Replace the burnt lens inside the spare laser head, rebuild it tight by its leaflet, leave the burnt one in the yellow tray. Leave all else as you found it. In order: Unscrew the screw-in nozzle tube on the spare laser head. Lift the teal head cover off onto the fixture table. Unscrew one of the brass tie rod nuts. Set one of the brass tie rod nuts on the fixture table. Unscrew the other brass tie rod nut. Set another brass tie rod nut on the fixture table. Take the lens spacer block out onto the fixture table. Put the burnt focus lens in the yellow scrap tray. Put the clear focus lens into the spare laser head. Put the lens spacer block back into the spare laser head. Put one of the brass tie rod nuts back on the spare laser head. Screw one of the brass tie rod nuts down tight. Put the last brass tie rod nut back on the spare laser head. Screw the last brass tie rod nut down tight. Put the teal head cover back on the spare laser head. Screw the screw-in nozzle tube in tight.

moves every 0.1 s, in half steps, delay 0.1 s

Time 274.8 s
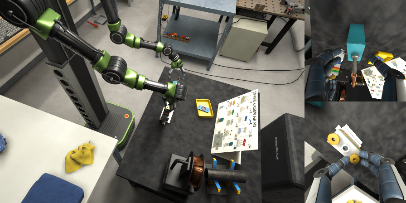C556 R532723388504600497562495422024t500479644i512518646m488520646e459636382 L554729456508587451599500517068t500543646i512459646m488458646e448661490

R492496499491350489500
R494496499491350495500t500502499
R494498497490350501500
R498496498489348509500
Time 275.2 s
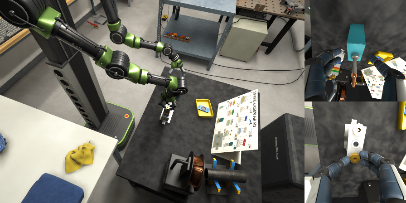C556 R532722387511599501599489509023t500480643i512518646m488520646e463632389 L553729456508587451599500517068t500543646i512459646m488458646e448661490

R498496498490348511500
R500496498492348511500t500501500
R498498500495350509500
R498498500495350505500
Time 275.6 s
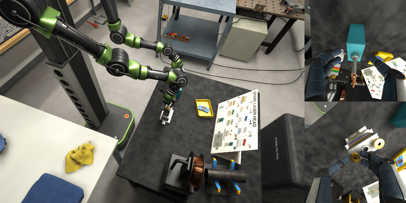C556 R532722387504600504565495576022t500480643i512518646m488520646e461633393 L554729456508587451599500517068t500543646i512459646m488458646e448661490

R498498500496350499500
R498498498498348498500
R498498498498348498500t500501500
R498500498500348498500
